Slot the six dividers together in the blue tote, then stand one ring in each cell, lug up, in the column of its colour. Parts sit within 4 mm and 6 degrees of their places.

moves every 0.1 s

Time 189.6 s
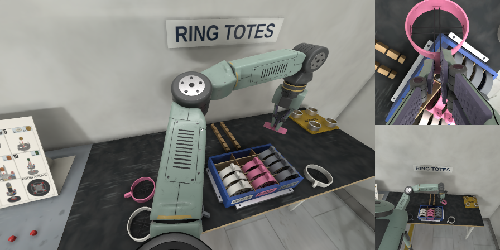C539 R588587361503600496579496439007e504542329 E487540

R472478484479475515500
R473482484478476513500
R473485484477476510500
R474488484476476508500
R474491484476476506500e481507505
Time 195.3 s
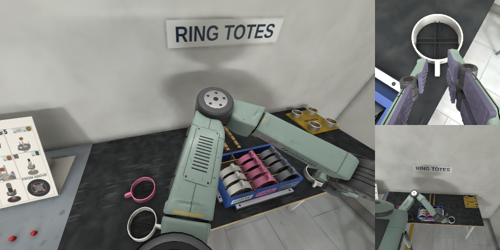C539 R624619319543579544571500430026e518553331 E487540

R500502500500500499500
hold
hold
R500506501
R500511501
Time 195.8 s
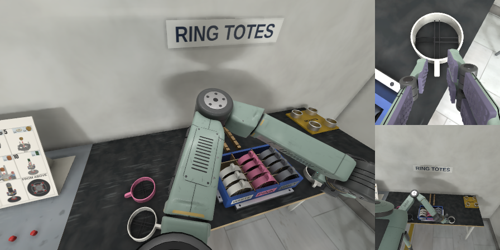C539 R624620319544579544571500430026e518554332 E487540

R500516501
R500517500
R500515500
R500510500
R500505500
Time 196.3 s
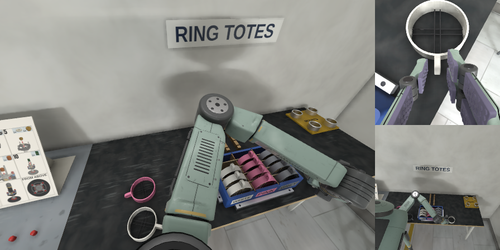C539 R624628320543579544571500430026e519558333 E487540

hold
hold
hold
R500500500500500500474
hold
hold
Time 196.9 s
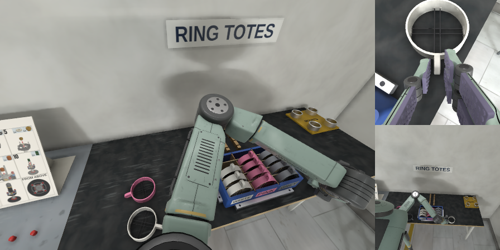C539 R624628320543579544571500430014e519558333 E487540

hold
hold
hold
hold
hold
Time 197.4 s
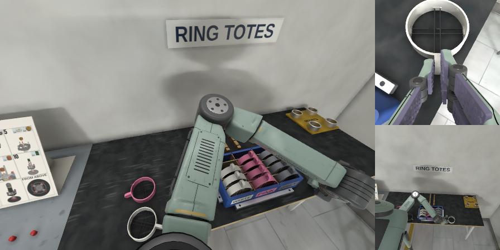C539 R624628320543579544571500430008e519558333 E487540

R500495500
R500486500
R495473501498499502500
R486461503495496505500
R478453506492493508500e483484499
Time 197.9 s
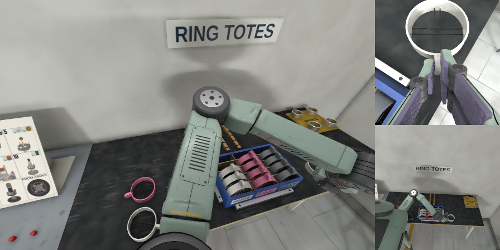C539 R620615320538583541574500433007e516552332 E487540

R471451508488491510500e482492501
R466452509485489511500e482489499
R462451509484487511500e482485497
R459452509482486512500
R457456510480486512500
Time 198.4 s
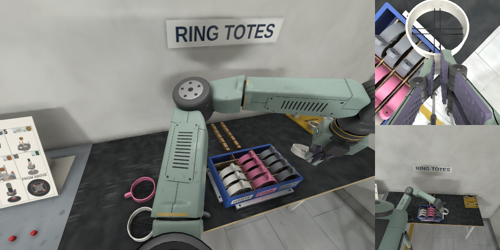C539 R601589325514597520587497451007e506546331 E487540

R453459511478485511500
R449463511476484510500
R448470511474483509500e473496498
R447476512472482508500
R447484512471482507500
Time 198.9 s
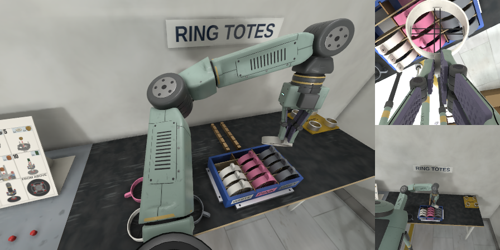C539 R576573330501598480597495478007e491543330 E487540

R448493512472482505500
R449500512473482503500e458520500
R450506512473483501500e454516495
R453510511474484499500e454514491
R458511510477485498500
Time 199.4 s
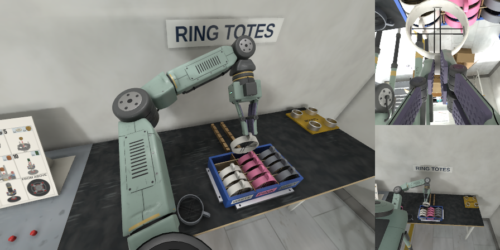C539 R549573335512576437599495512007e468552328 E487540

R467510508482488498500
R478508506488492498500
R488505503493496499500
R495503501
hold
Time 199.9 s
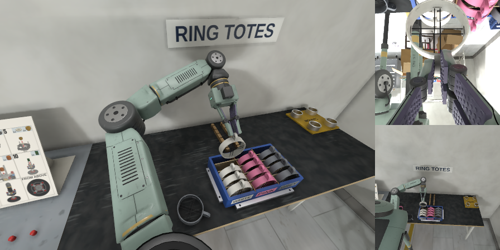C539 R538577338524562425596495527007e458560326 E487540

hold
hold
R500511500
R500523500
R500534501
R500539501
